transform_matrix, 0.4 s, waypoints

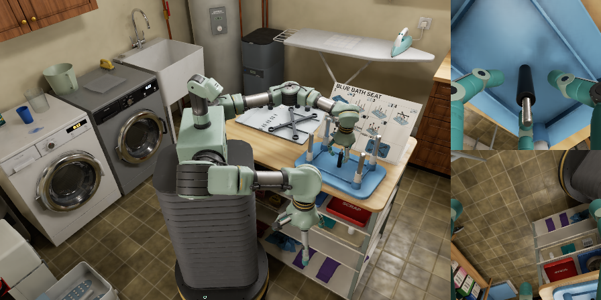R 334 -457 1111, 0 0 -100, 0 100 0, 142, tips 0 -82 147, 71 41 147, -71 41 147. L 627 108 934, 1 6 -100, 82 56 5, 55, tips 0 36 147, 31 -18 147, -31 -18 147. Base. Camera 188 -1056 1952, -6 78 -63, 100 1 -9
right matrix: -1.000 0.001 -0.003 0.334 0.001 1.000 0.003 -0.457 0.003 0.003 -1.000 1.111; gripper: 0.142; thumb: 0.000 -0.082 0.147; index: 0.071 0.041 0.147; middle: -0.071 0.041 0.147
left matrix: -0.566 0.824 0.015 0.627 0.823 0.564 0.061 0.108 0.042 0.047 -0.998 0.934; gripper: 0.055; thumb: 0.000 0.036 0.147; index: 0.031 -0.018 0.147; middle: -0.031 -0.018 0.147
base: 0.000 0.000 0.000

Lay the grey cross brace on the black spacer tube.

right matrix: -1.000 0.001 -0.002 0.334 0.001 1.000 0.002 -0.457 0.002 0.002 -1.000 1.111
left matrix: -0.570 0.822 0.014 0.622 0.821 0.568 0.058 0.118 0.039 0.045 -0.998 1.008; gripper: 0.056; thumb: 0.000 0.035 0.147; index: 0.031 -0.017 0.146
